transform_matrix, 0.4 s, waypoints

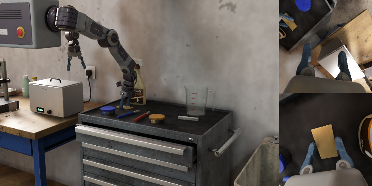R 461 -233 124, 2 21 -98, 100 -7 0, 48. L 313 -19 339, -2 -13 -99, -60 80 -10, 72. Base. Camera -1071 -1261 603, 83 51 -22, 52 -85 0
right matrix: 0.072 0.997 0.017 0.461 0.975 -0.074 0.211 -0.233 0.212 0.001 -0.977 0.124; gripper: 0.048
left matrix: -0.803 -0.596 -0.021 0.313 -0.588 0.797 -0.134 -0.019 0.096 -0.095 -0.991 0.339; gripper: 0.072
base: 0.000 0.000 0.000

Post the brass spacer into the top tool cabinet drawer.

right matrix: 0.106 0.994 0.024 0.456 0.971 -0.109 0.211 -0.236 0.212 0.001 -0.977 0.130; gripper: 0.039
left matrix: -0.803 -0.596 -0.021 0.312 -0.588 0.797 -0.133 -0.018 0.096 -0.095 -0.991 0.339
